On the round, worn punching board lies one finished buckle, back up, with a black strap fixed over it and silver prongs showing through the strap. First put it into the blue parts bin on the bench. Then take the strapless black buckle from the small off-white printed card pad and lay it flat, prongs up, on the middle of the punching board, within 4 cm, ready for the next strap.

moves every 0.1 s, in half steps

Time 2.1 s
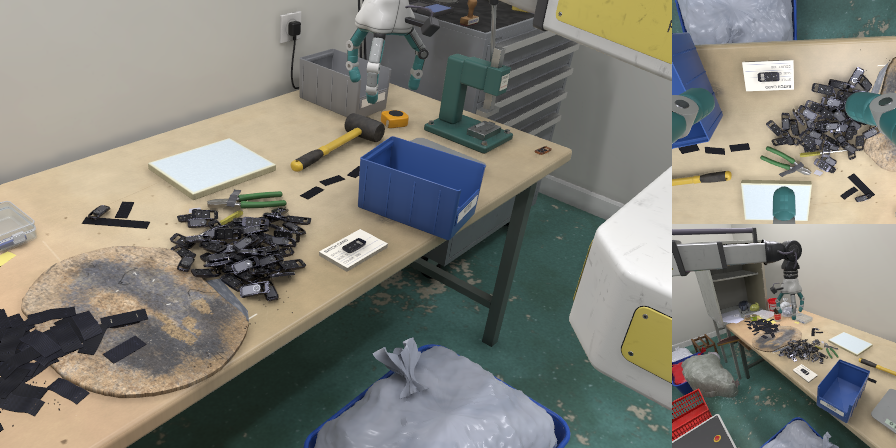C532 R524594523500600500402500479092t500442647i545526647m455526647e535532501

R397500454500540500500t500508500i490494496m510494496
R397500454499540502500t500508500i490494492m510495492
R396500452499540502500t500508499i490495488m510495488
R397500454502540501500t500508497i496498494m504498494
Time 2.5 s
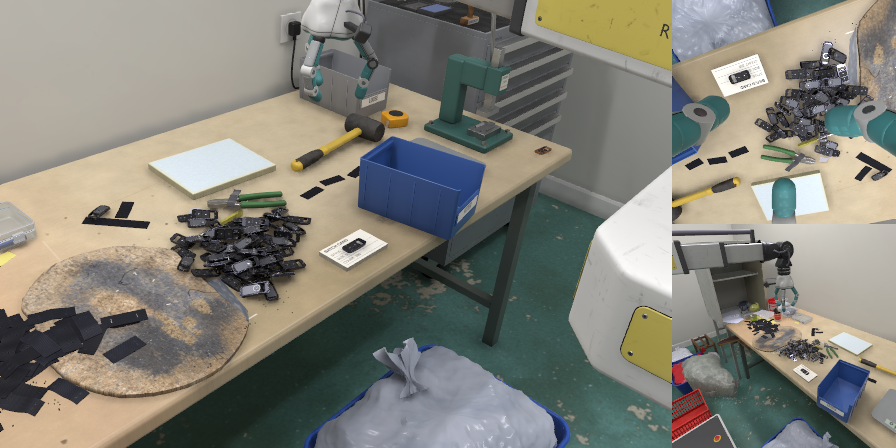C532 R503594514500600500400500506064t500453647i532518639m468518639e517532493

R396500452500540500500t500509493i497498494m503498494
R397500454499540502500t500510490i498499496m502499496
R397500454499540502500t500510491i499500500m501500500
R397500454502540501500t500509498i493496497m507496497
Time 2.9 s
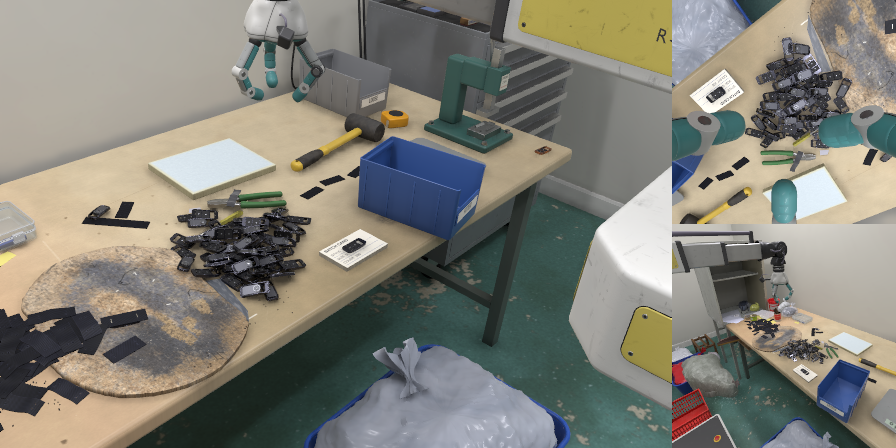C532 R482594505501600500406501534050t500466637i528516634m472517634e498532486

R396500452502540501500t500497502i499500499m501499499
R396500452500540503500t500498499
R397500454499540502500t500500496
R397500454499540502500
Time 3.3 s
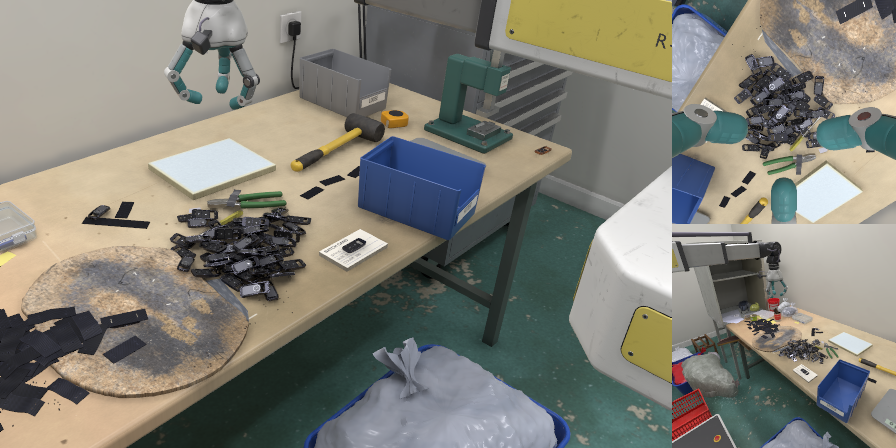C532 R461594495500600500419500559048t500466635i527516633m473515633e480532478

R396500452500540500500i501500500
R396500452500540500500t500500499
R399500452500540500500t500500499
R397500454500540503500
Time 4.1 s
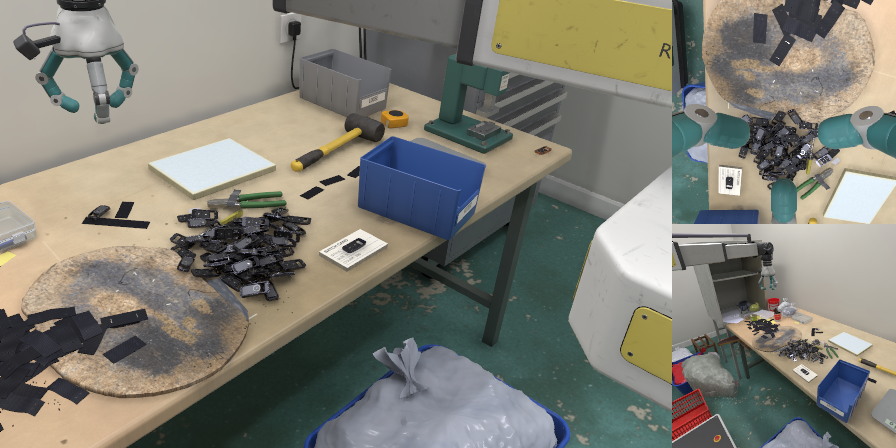C532 R423594478500600500458500591047t500468633i528516633m473516633e444532465

hold
hold
hold
R500502500
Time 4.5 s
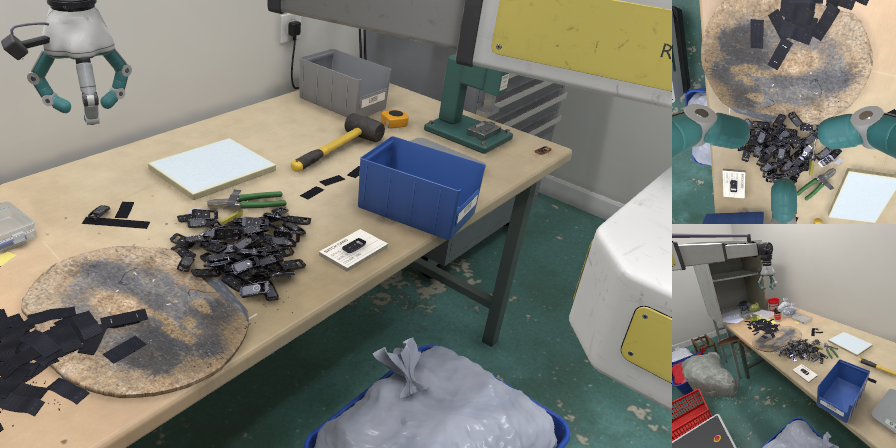C532 R421594477500600500460500592047t500468633i528516633m473516633e443532464

R500508500
R500516500e503516500
R500524500e503524500
R500532500e503532500
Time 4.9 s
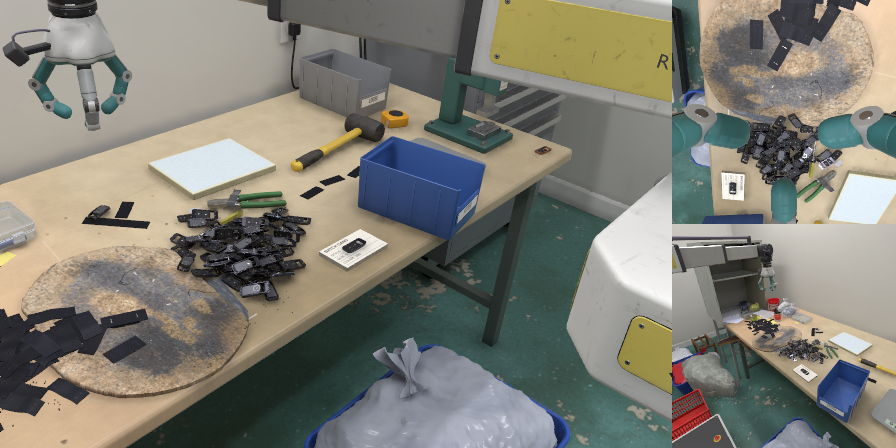C532 R421596477500600500460500592047t500468633i528516633m473516633e443535464

R500540500e503540500
R500548500e503544500
R500556500e503548500
R500560500e503548500
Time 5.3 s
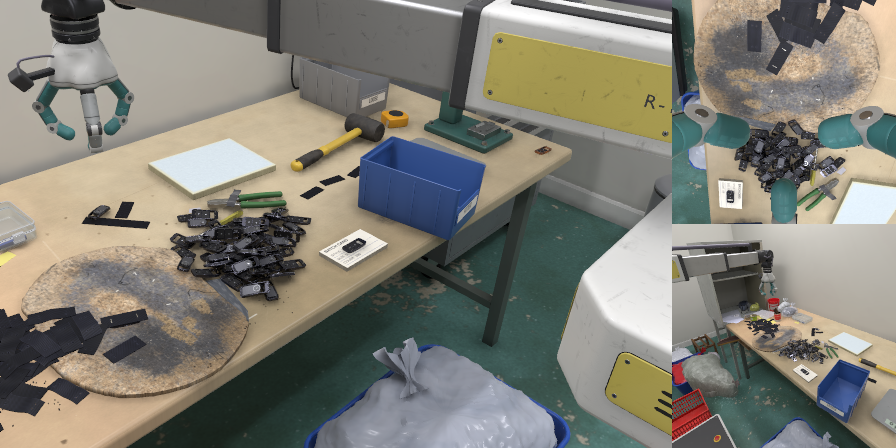C532 R421605477500600500460500592047t500468633i528516633m473516633e443544464

R500560500e503548500
R500560500e503548500
R500562500e503548500
R500562500e503548500
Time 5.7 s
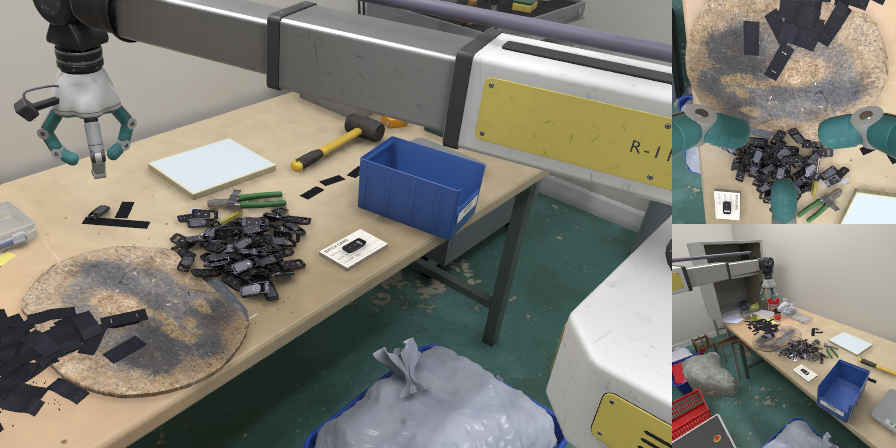C532 R421615477500600500460500592047t500468633i528516633m473516633e443554464

R500560500e503548500
R500560500e503548500
R500560500e503548500
R500560500e503548500
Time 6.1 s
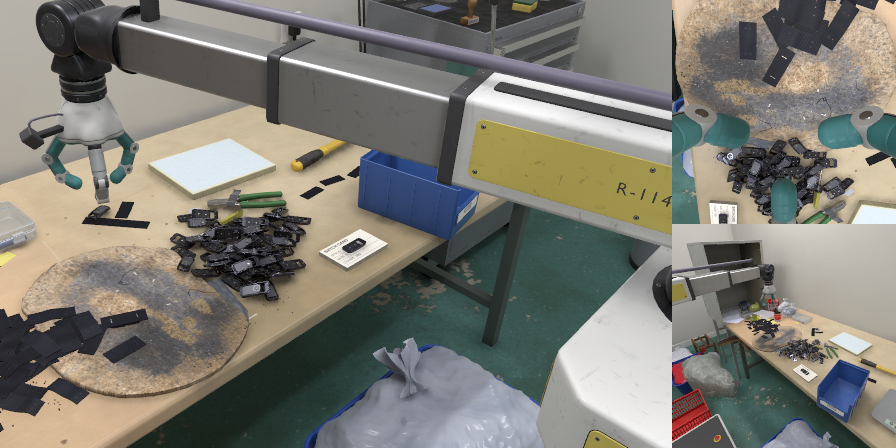C532 R421625477500600500460500592047t500468633i528516633m473516633e443564464

R500560500e503548500
R500560500e503548500
R500562500e503548500
R500562500e503548500
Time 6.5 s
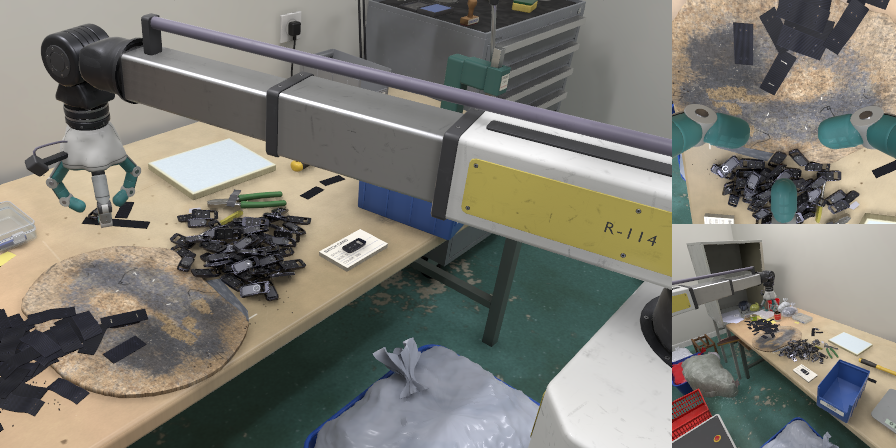C532 R421635477500600500460500592047t500468633i528516633m473516633e443574464

R500560500e503548500
R500560500e503548500
R500562500e503548500
R500560500e503548500
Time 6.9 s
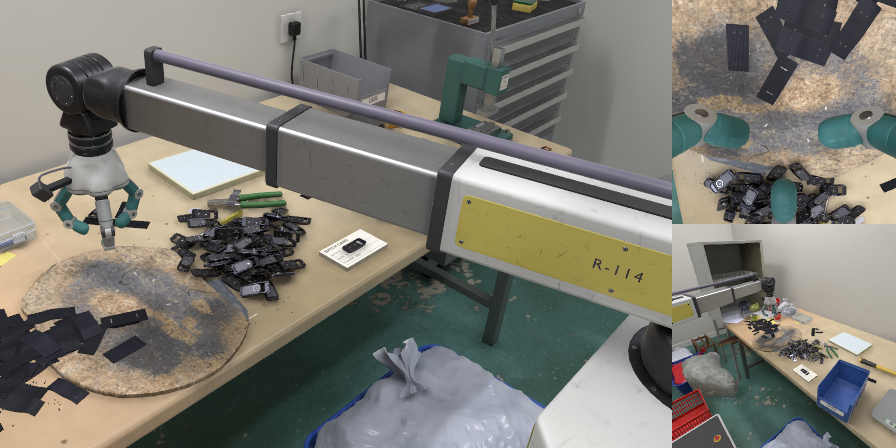C532 R421645477500600500460500592047t500468633i528516633m473516633e443584464

R502562501e503548500
R502562501e503548500
R500560500e503548500
R500560500e501548498
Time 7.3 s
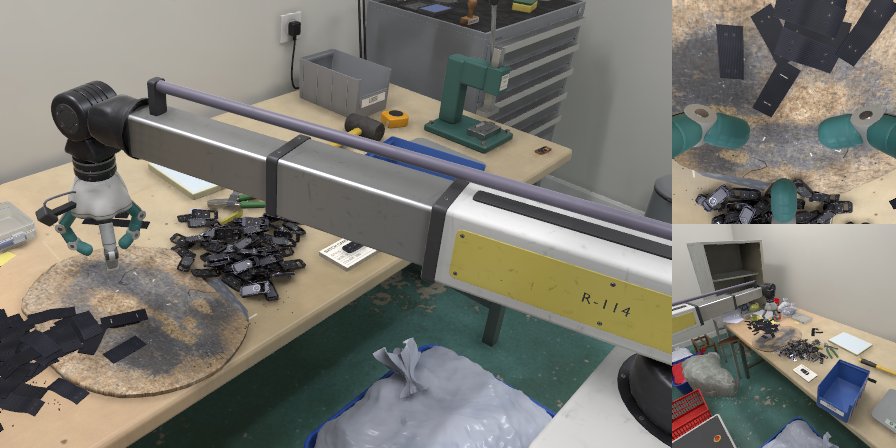C532 R421655477500600500460500592047t500468633i528516633m473516633e443594464

R500560500e501548498
R500560500e501548498
R500556500e501548498
R500552500e501548498
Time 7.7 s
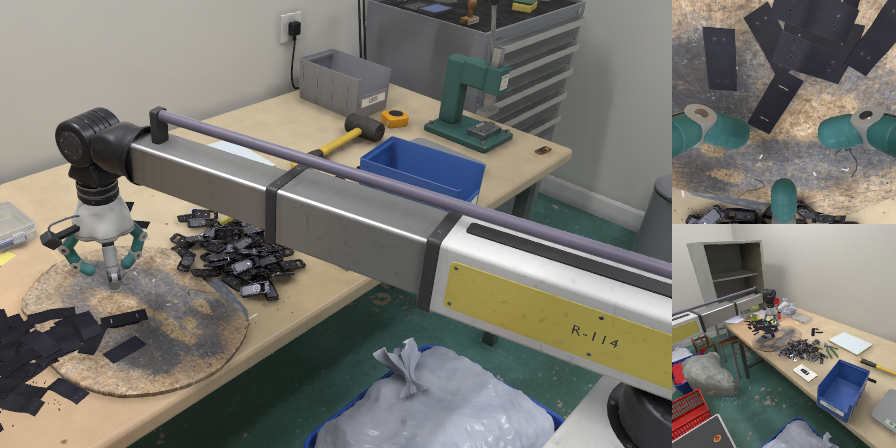C532 R421665477500600500460500592047t500468633i528516633m473516633e443604464

R500542500e501542498
R500530500e501530498
R500516500e501516498
hold
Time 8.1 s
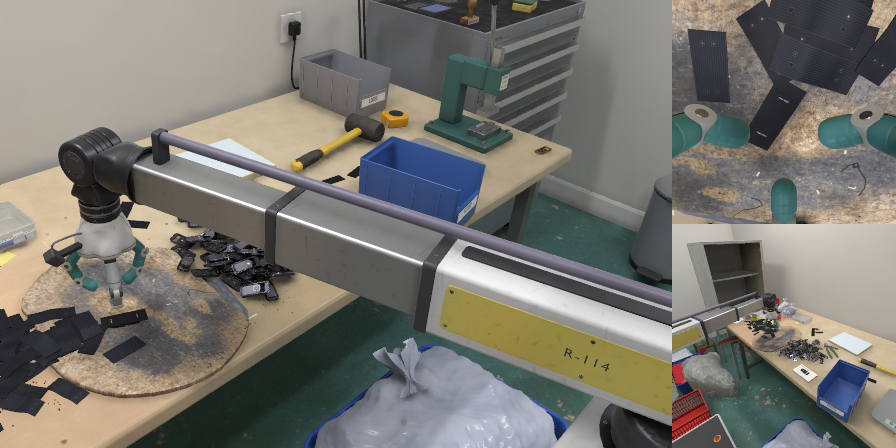C532 R421672477500600500460500592047t500468633i528516633m473516633e443610464

hold
hold
R510500506
R516500512
R515500510
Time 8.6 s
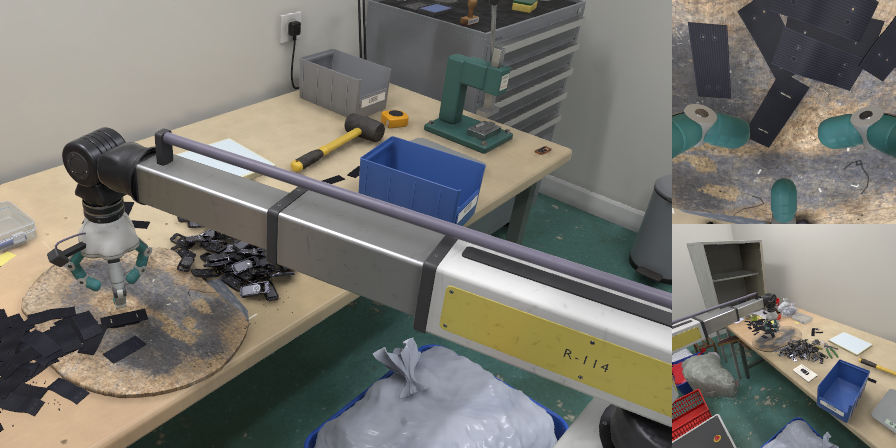C532 R423672478500600500460500592047t500468633i528516633m473516633e444610465

hold
hold
R502500501
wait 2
R500502500
R500510500e501510498
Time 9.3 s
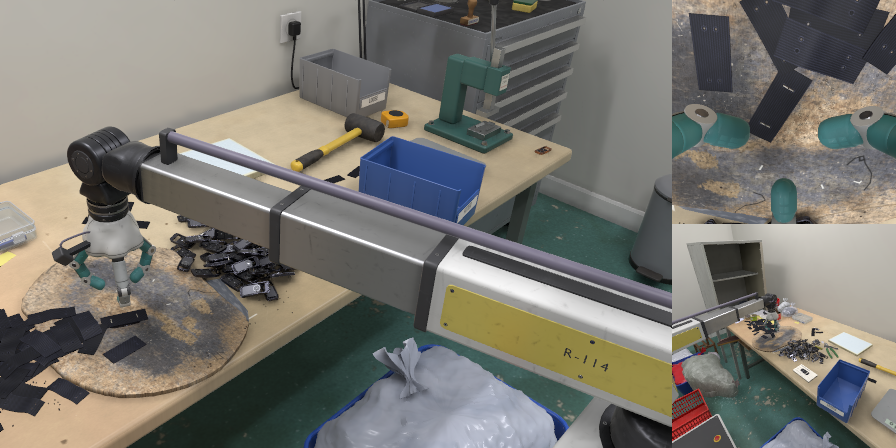C532 R424672479500600500460500592047t500468633i528516633m473516633e445610465

R500526500e501526498
R500544500e501540498
R500556500e501548498
R500560500e503548500
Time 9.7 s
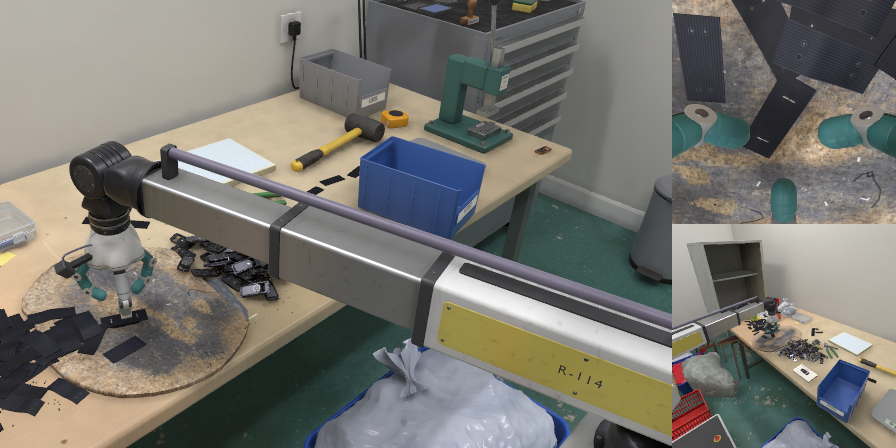C532 R424679479500600500460500592047t500468633i528516633m473516633e445618465

R500558500e502548501
R500548500e500548500
R500532500e500532500
hold
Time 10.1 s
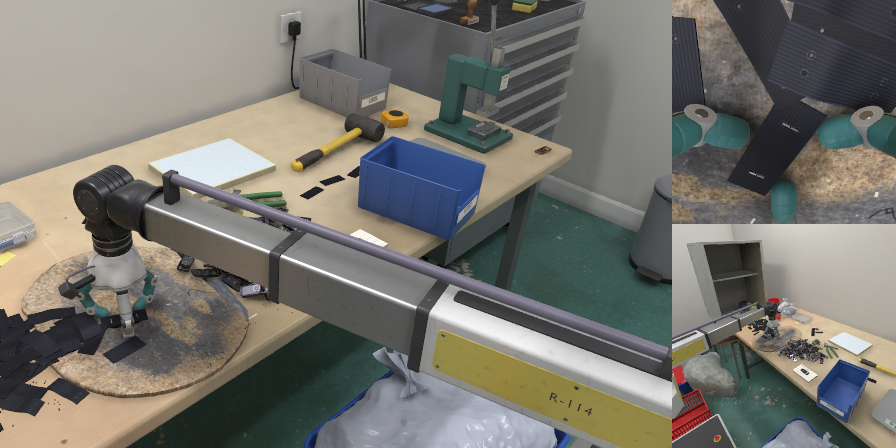C532 R424688479500600500460500592047t500468632i527516632m473516632e445627465

hold
hold
Rt500503501i497498501m503498501
Rt500507501i494496501m506497501
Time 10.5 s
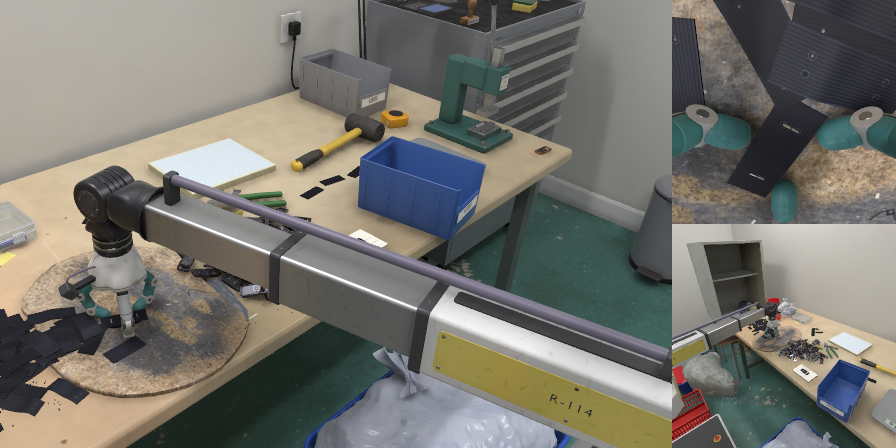C532 R424688479500600500460500592044t500470632i526515632m474515632e445627465

Rt500510501i491495501m508495501
Rt500510500i490494500m510494500
Rt500501500i499499500m501499500
Rt500503498i497497498m503498498
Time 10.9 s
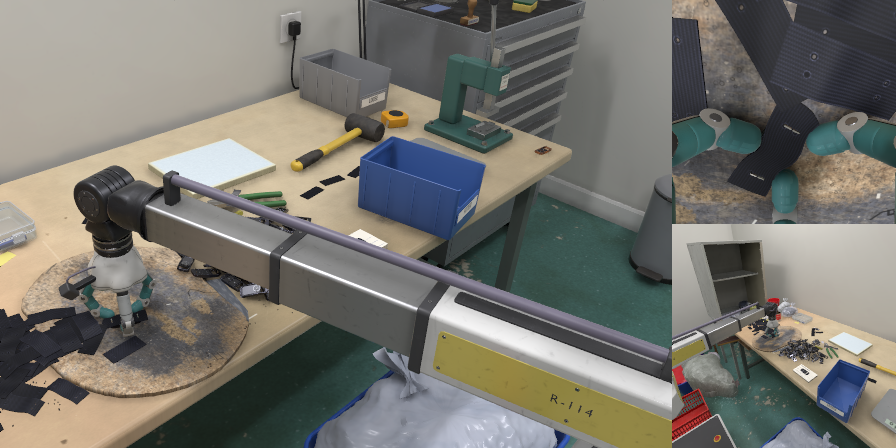C532 R424688478500600500460500592032t500475632i520513632m481512632e445627465

Rt500506497i494496496m505496496
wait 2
Rt500506498i496496498m504496498
hold
Rt500507498
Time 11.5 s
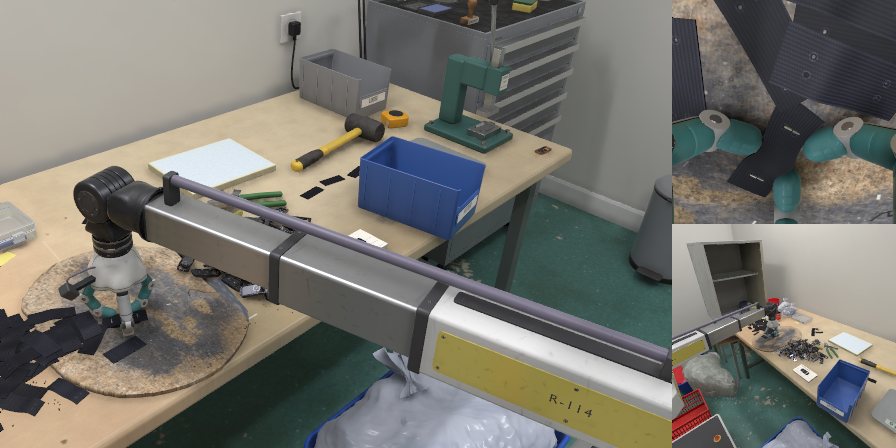C532 R424688478500600500460500592026t500476632i516512630m485512630e445627465

Ri497495498
hold
R499492502e503492500
R499480502e503480500
R500464500e503464500
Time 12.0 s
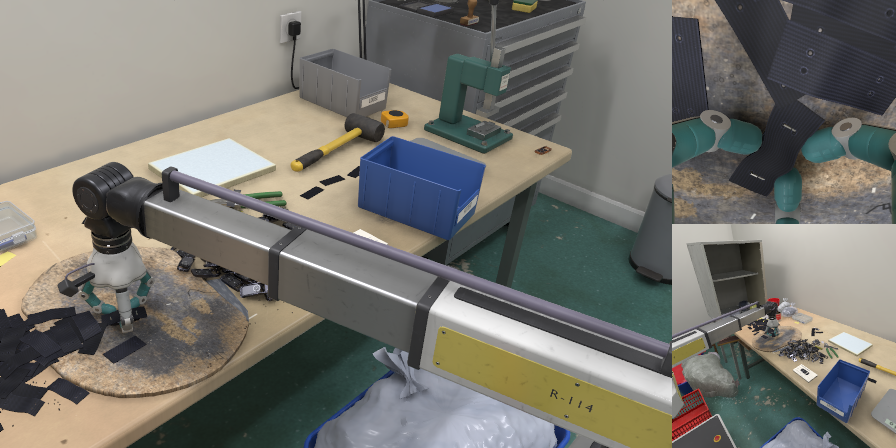C532 R424686479500600500460500592026t500476633i516512630m485512630e445625465

R500450500t500508497i497495498m503495498e503456500
R500440500e501452498
R500436500e501452498
R500440500e503452500
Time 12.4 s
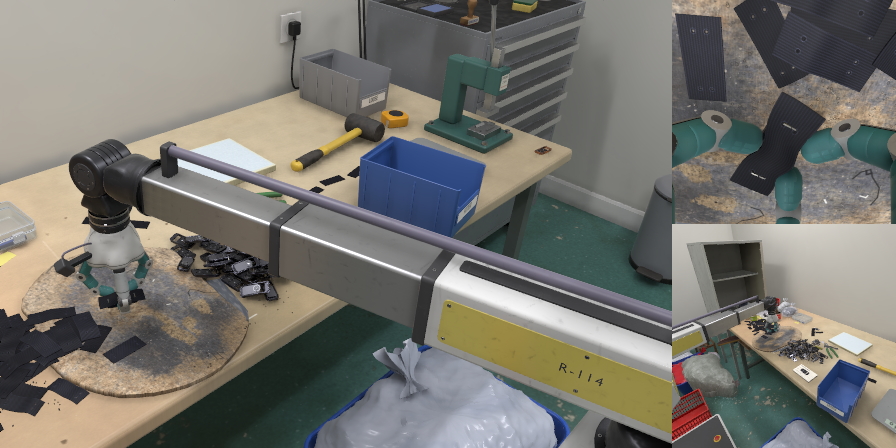C532 R424676479500600500460500592025t500476633i515512630m486512631e445615465

R500438500e503452500
R500438500e503452500
R500438500e503452500
R500438500e503452500
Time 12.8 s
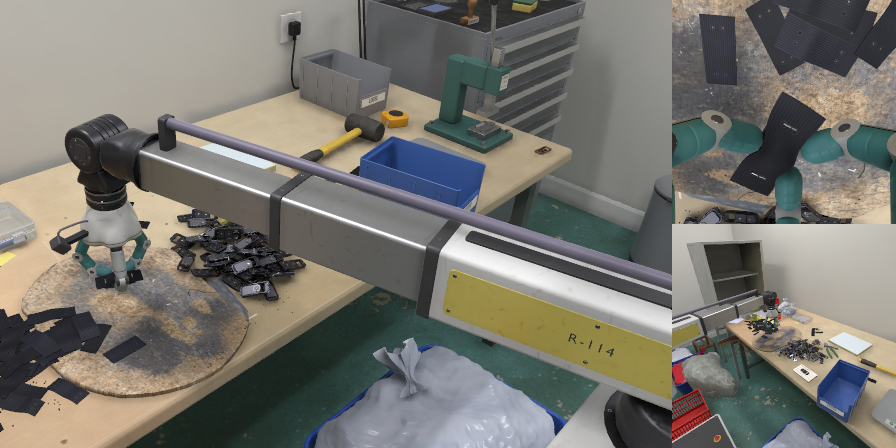C532 R424666479500600500460500592025t500476633i515512630m486512631e445605465

R500438500e503452500
R500440500e503452500
R500442500e503452500
R500452500e503452500
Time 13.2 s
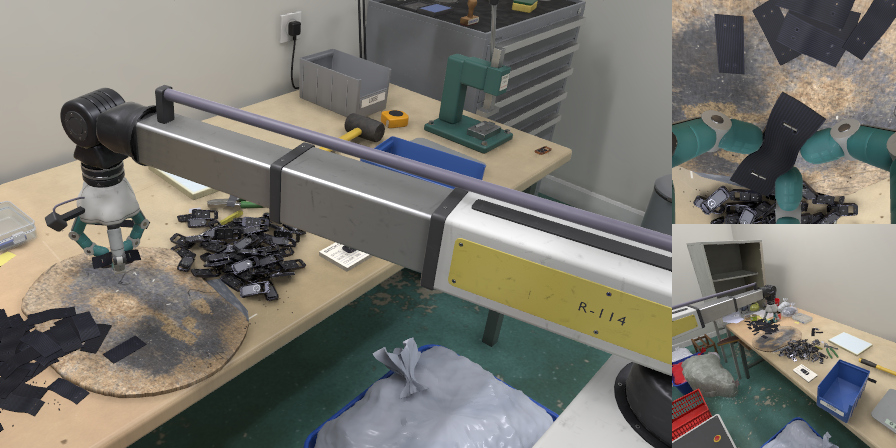C532 R424656479500600500460500592025t500476633i515512630m486512631e445595465

R502466501e503466500
hold
R500500500
hold
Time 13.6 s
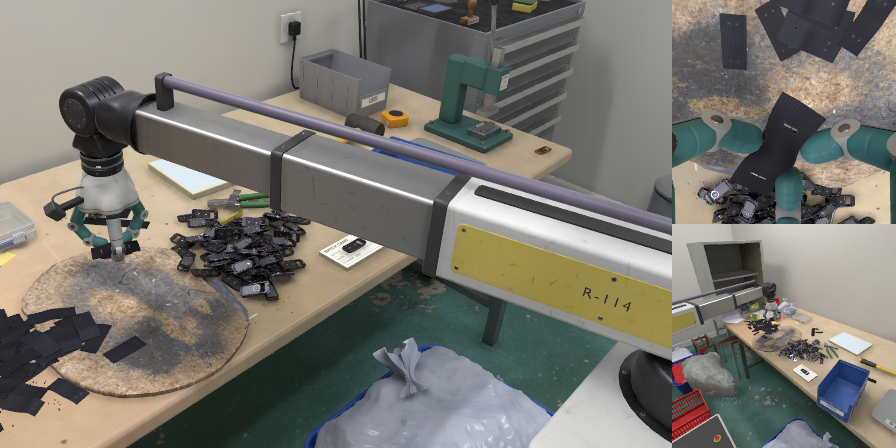C532 R424653479500600500460500592025t500476633i515512630m486512631e445591465

hold
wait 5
R503500503500502500500
R521500515500504500500
R542500534500508500500
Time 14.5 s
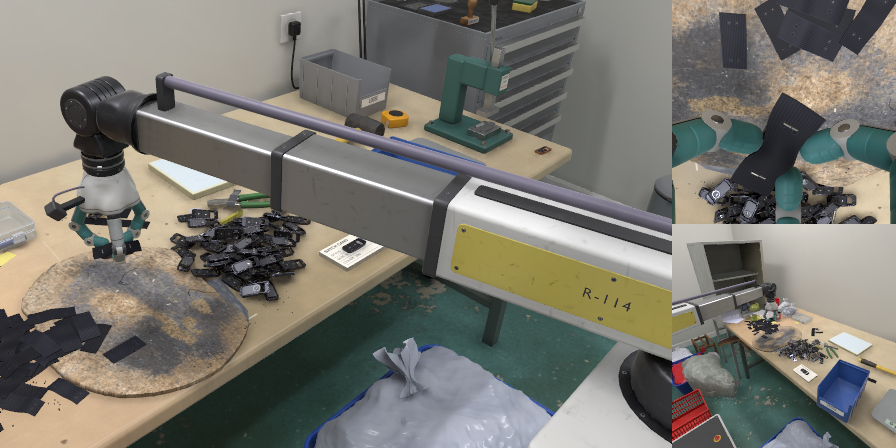C532 R425653480500600500461500592025t500476633i515512630m486512631e446591466

R566500552500514500500
R581500565500518500500
R590500573500518500500t500509496i497495499m502495499
R592500574500518500500
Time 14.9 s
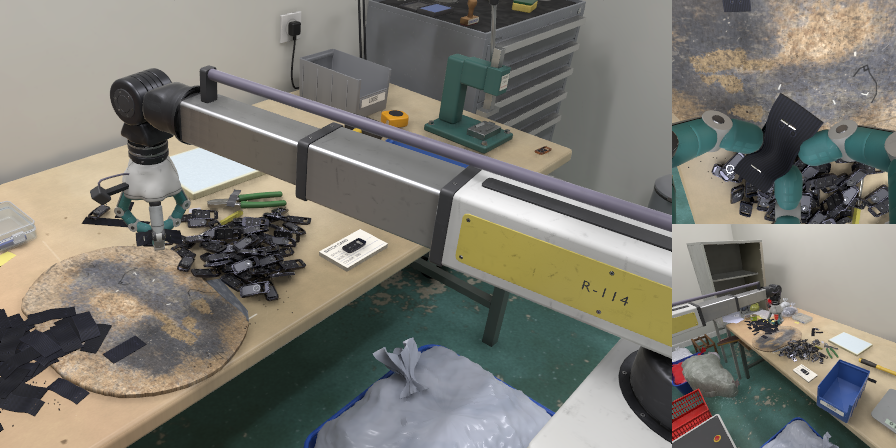C532 R440653492500600500471500596022t500476634i513511629m487511630e460591477

R590500573500518500500
R592500574500518500500t500510495i498495499m503495499
R592500574500518500500
R590500573501518498500
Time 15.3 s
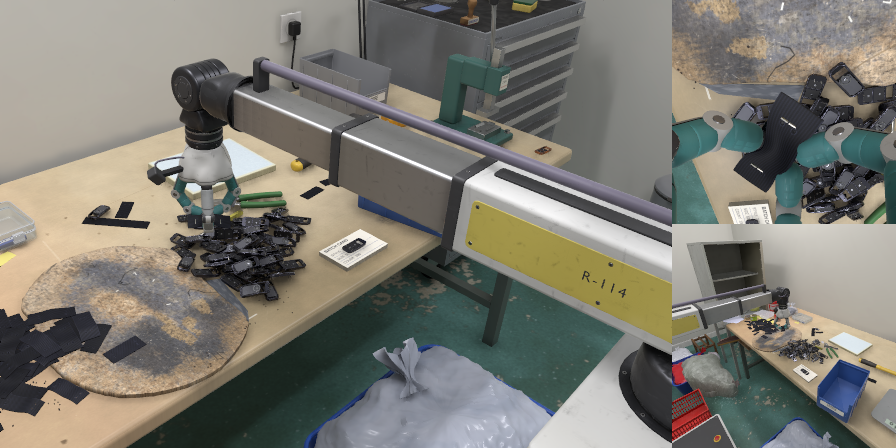C532 R459653507500600499484501599020t500476635i511510630m489510630e477591489

R590500573501518498500t500511494i498495498m502495498
R590500573501518498500
R592500574500518500500t500511495i499495500m501495499
R590500573500518500500t500510495i501496501m500496500
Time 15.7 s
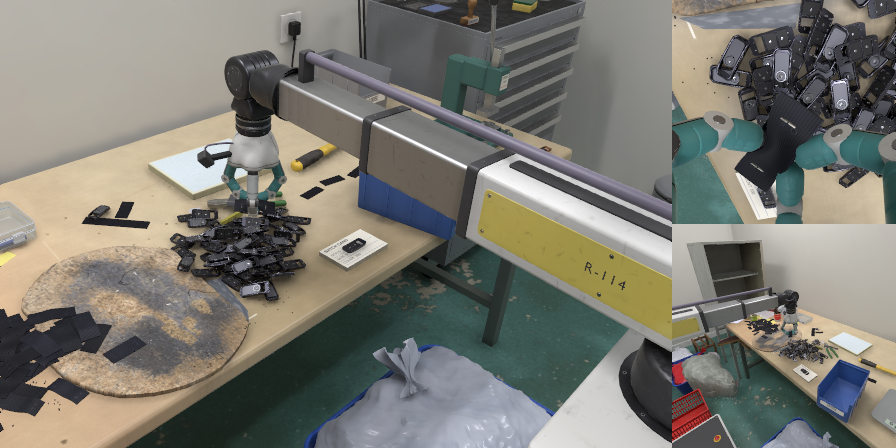C532 R477653521500600500496500600018t500476636i510510629m490510630e493591502

R590500573500518500500m499496500
R590500573501518498500t500509495i502497500m498496500
R590500573501520498500i502497501m498497501
R590500573501520498500t500508496i503497501m497497501
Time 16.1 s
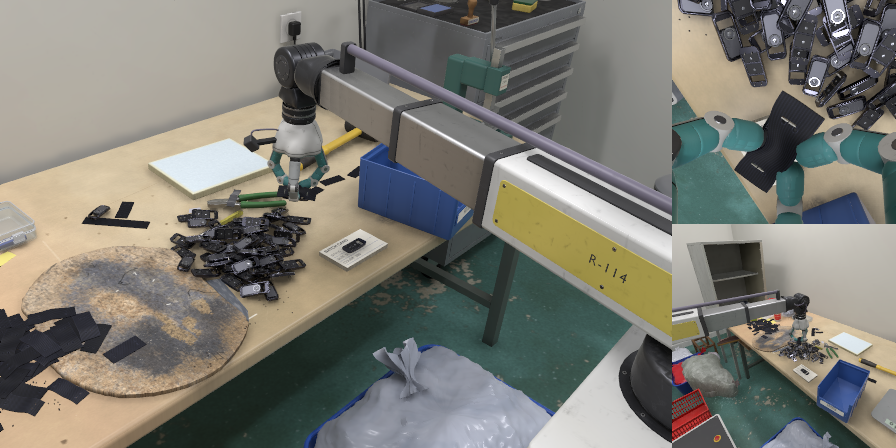C532 R496653536500600500509500600019t500477636i511511631m490511631e509591515

R592500574500518500500
R592500574500518500500
R590500573500518500500t500507496i503497500
R590500573501518498500m498497500
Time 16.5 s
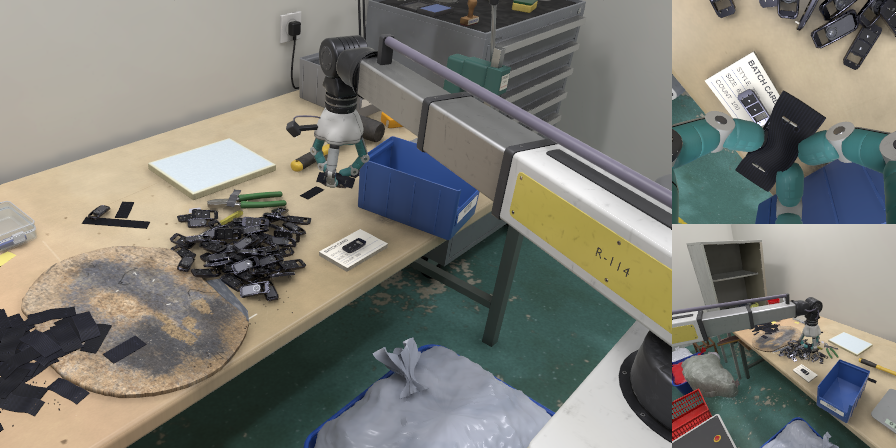C532 R514653551500600499522501597021t500477636i512511632m489511632e525591528

R592500571501518498500m498497501
R592500574501518498500i502497501
R590500573500518500500
R590500573500518500500m498497500
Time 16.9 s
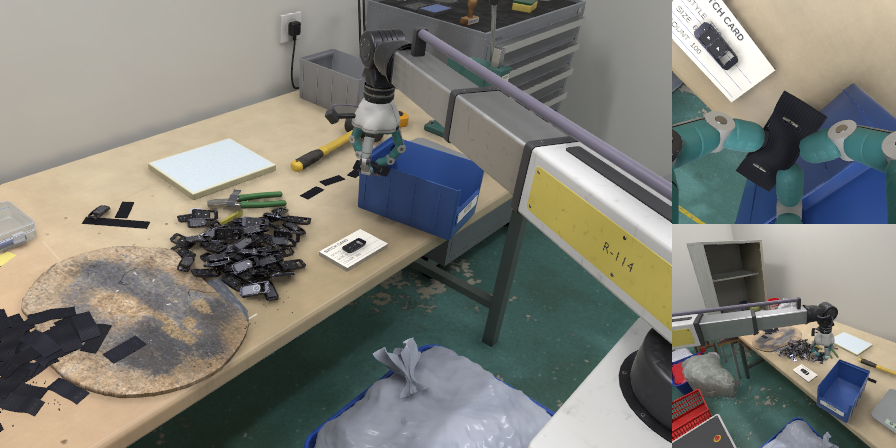C532 R533653566500600500534500594022t500477636i513512633m488512633e541591542

R590500573500518500500
R592500574501518498500t500506497
R592500574501520498500
R587500570501518498500
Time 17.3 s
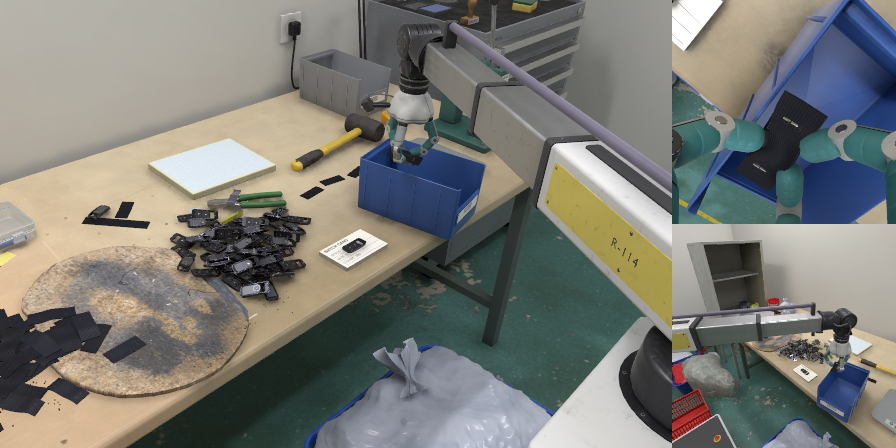C532 R552653580500600500546500589022t500477636i513512633m487512632e557591556

R572500557500514500500
R553500543500510500500
R530500523
R511500509501502498500
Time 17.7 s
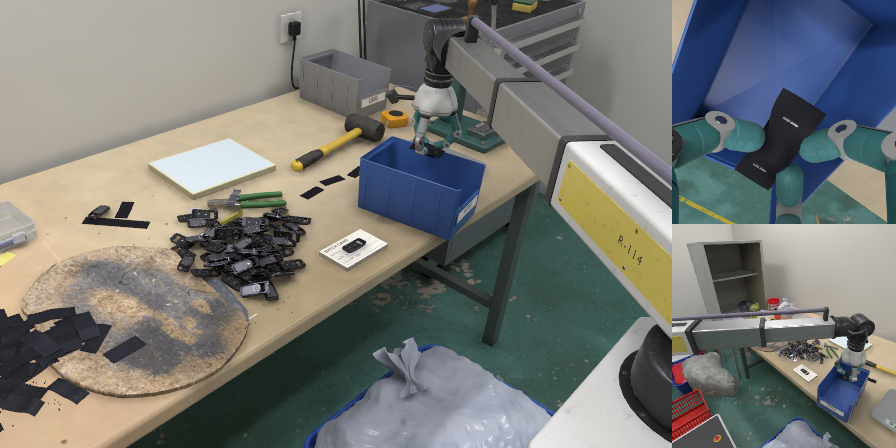C532 R563653590500600500553500585022t500477636i513512633m487512632e567591565

hold
hold
hold
hold
R498506499e500508500
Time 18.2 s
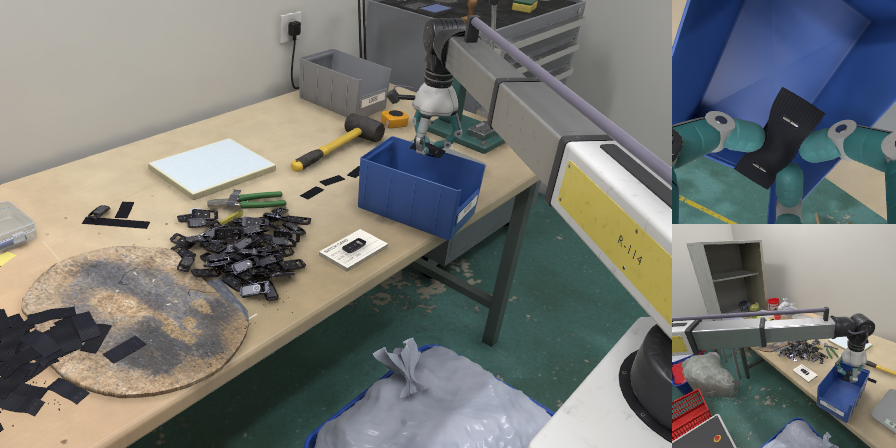C532 R563653590500600500553500585022t500477636i513512633m487512632e567591565

R500520500e501520498
R500536500e502536501
R500548500e502544501
R500558500e503548500
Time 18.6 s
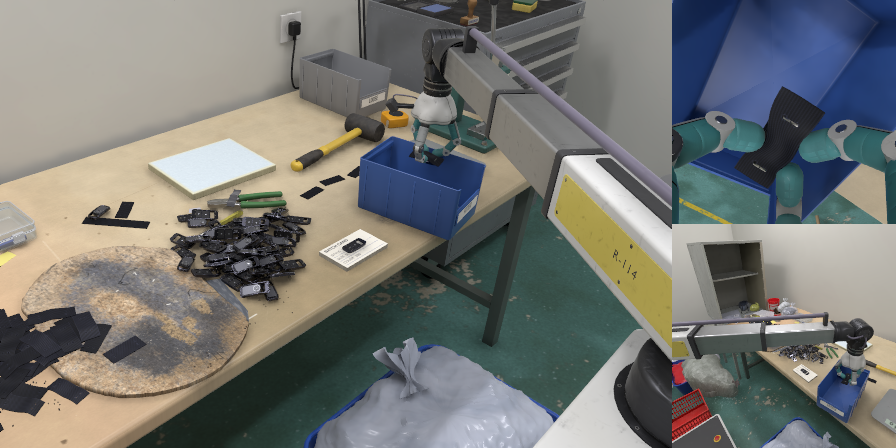C532 R563659590500600500553500585022t500477636i513512633m487512632e567597565

R500560500e502548501
R500562500e502548501
R500560500e500548500
R500560500e500548500
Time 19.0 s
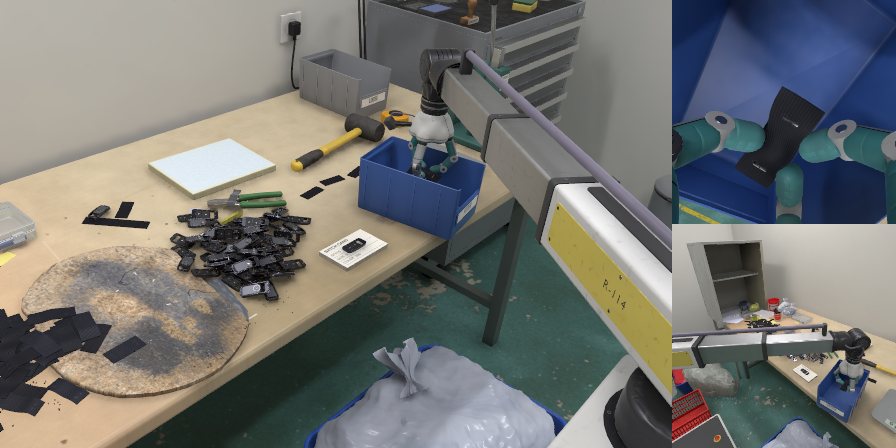C532 R563669590500600500553500585022t500477636i513512633m487512632e567607565

R500560500e502548501
R500560500e500548500
R500560500e500548500
R500560500e500548500
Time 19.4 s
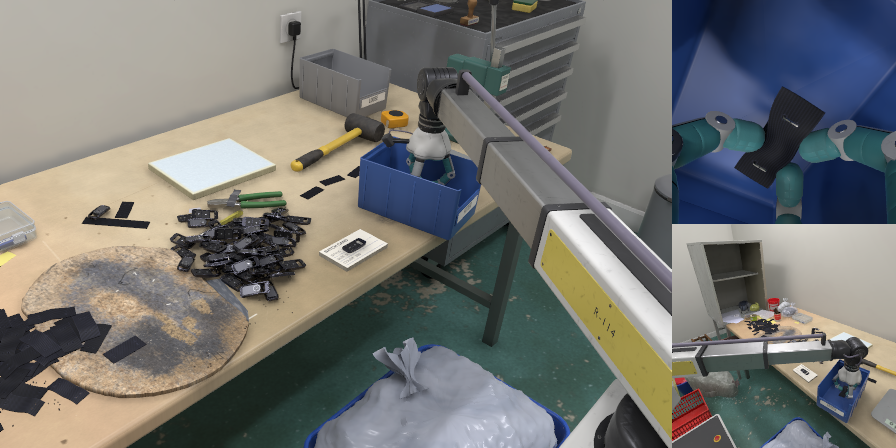C532 R563679590500600500553500585022t500477636i513512633m487512632e567617565

R500558500e500548500
R500550500e500548500
R500534500e500536500
R500516500
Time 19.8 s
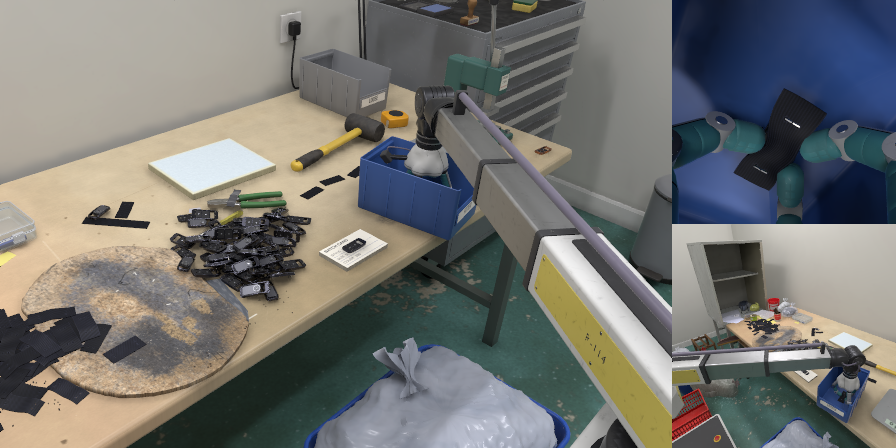C532 R563688590500600500553500585023t500478633i513513633m487513633e567627565

Rt500506498i500494498m500494499
Rt500508498i497492496m503492497
hold
Ri496492496
Rt500509497m504491496
Rt500510497i495491496
Ri493493495m505491495
Rt500506497i497495496m502493496
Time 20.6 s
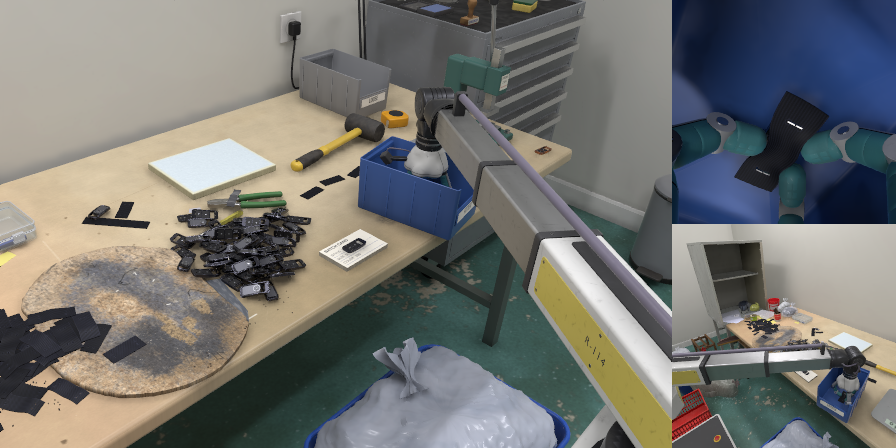C532 R563688590500600500553500585022t500479633i512514633m488514633e567627565

Rt500498500i506500499m493498499
R500500500t500491500i514504500m486502500
R500500500t500489501i515505501m484503501
Rt500490501i515502501m486504501
